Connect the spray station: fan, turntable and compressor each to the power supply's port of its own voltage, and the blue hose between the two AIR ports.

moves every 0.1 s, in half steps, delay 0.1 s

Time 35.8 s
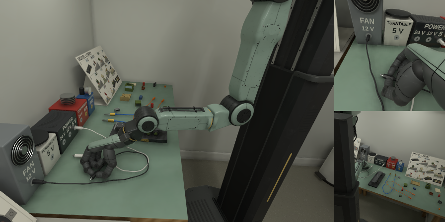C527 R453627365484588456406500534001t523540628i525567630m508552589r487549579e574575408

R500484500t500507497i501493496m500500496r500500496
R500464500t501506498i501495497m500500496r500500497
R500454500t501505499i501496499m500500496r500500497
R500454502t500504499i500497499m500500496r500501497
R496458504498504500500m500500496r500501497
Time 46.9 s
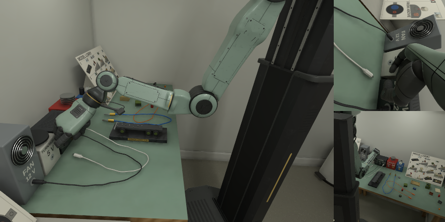C527 R423612388455588518461499408011t522535629i523578631m508552589r487548578e541570408

R498544500
hold
Rr500501502
R492500502
hold
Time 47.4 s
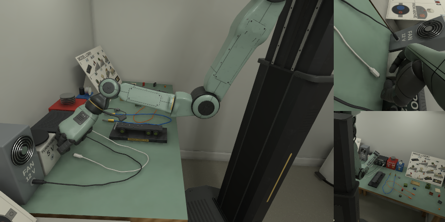C527 R424617388455588518462499407011t522535629i523578631m508552589r486547579e543570408

R496506498500498496500
R510518492500490496500r500502502
R521530487502486496500r500502502
R528532489502484496500r500501500
R524530491500488498500r500499499
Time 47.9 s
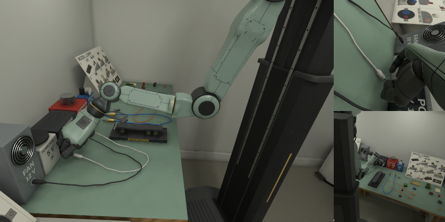C527 R428623386455588514472500404011t522535629i523578631m508552589r487550581e544571408

R512526495500494498500
R504518498r500499499
R500508500
hold
hold
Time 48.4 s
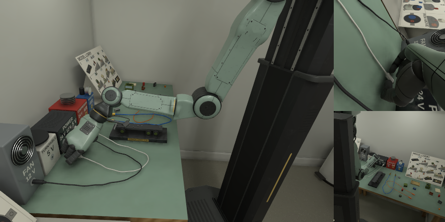C527 R429626385455588512474500403011t522535629i523578630m508552589r487548580e544571408

R500504500500500500500t500503500i500497501
Rt500505500i501496501
Ri501495501
Ri501495500
Ri500495500
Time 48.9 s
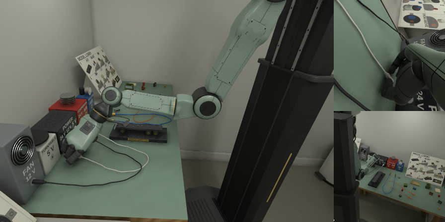C527 R429626385454588512475500403005t522539629i524574631m508552589r487548580e544571408

Rt500501500i500495500
Rt500502500i500495501
Rt500504500i501496501
Rt500500499i500500501
Rt500501498i500498498r500500499
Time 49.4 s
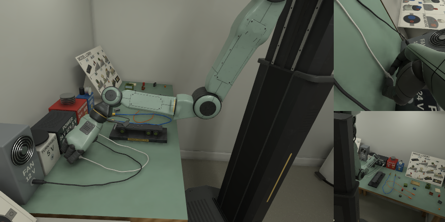C527 R429626385454588512475500403000t522541630i525569631m508552589r487548580e544571408

Rt501503497i501496497m500500497r500500497
R502498502t501507497i501494497m500500496r500500496
R502478502t501508497i501493497m500500496
R498460502i501494498m500500496r500500497
R498452500t501505499i501496499m500500496r500500497
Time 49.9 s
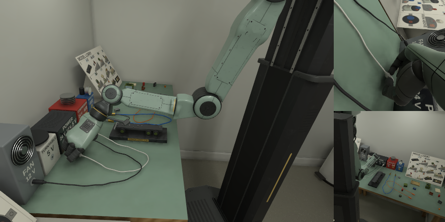C527 R429623386455588512474500403000t522541628i525568630m508552585r487548576e545571408

R502456498t501503499i501497499m500500496r500500497
R504464496500496498500t501504498m500500496r500501497
R510470492500488498500m500500496r500501497
R519472487502478498500t500503498m500501497r500501497
R527480483504476496500t500504498i500496498
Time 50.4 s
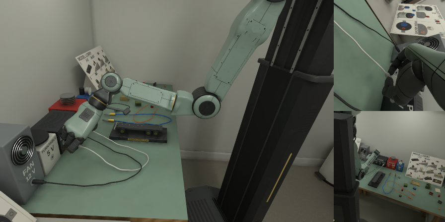C527 R432612384454589509483501401000t522542629i525568631m508553578r487550570e544571408

R523488485502478496500i500495498m500501499r500501498
R521494487502478496500t501506498i501495497m500501499
R523494485502474498500t501506497i501494496r500502499
R531498481500468498500i501495497m500500499r500501499
R541502478500462498500i501494497
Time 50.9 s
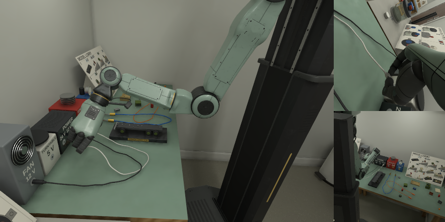C527 R438610379455589501505503400001t522542629i524568630m508554576r487551568e543570408

R541506480500462498500t501507497i501493497
R531508485498468498500t502508496i502492496
R523510487496474500500
R522512489496478500500t502509496i502491495
R524518489498478500500t501508497i501492496
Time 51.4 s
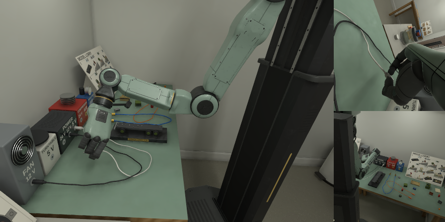C527 R447612374457589486534502406000t523542629i525568630m508554576r487552567e542570408

R524526489496476500500t501505498i500495498
R522532489496480500500t501504498i500496498
R510530496498490500500
R502528500m500500501
R500532500r500500501
